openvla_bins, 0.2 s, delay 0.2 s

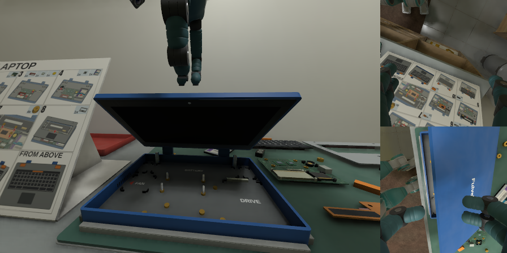R -6 -62 178, 1 98 18, 10 -18 98, 47, tips 0 -32 130, 12 31 131, -12 31 131. L -400 -88 64, 0 98 18, -97 5 -24, 126, tips 0 75 145, 12 -74 147, -12 -74 147. Base. Camera 167, 0 -98 -18

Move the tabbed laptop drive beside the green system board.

123 114 151 128 128 128 137 128 121 135 128 130 132 128 130 132 128 128 128 128 128 128 255 128 128 128 128 128 128 128 128 128 128 128 128
